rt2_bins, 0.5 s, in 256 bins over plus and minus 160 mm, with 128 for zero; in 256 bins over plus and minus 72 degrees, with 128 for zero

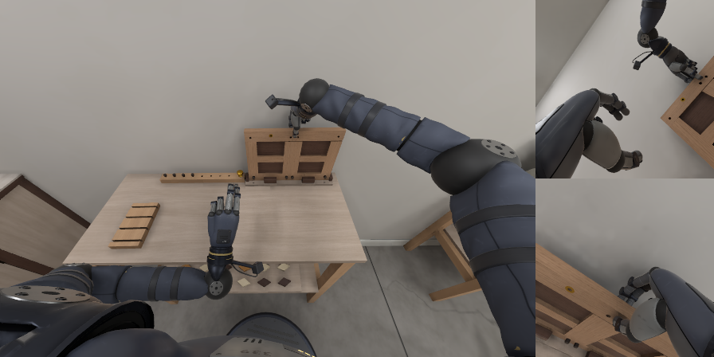R 699 40 262, 14 3 -99, 97 22 15, 18, tips 15 30 124, 25 63 125, 6 63 125, -10 43 56, -22 41 51. L 419 186 198, 95 31 -4, -12 23 -97, 58, tips 15 -10 125, 24 -83 126, 7 -83 125, -10 -40 66, -21 -39 60. Base. Head 12 47. Camera 129 17 618, 67 14 -73, 21 -98 0

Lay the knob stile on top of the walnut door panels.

0 128 128 126 128 129 128 246 128 128 128 128 128 128 128 128 128 128 128 128 128 128 128 128 128 128 128 128 128 101 128 128 128 128 128 128 128 128 128 128 128 128 128 128 128 128 128 128 128 128
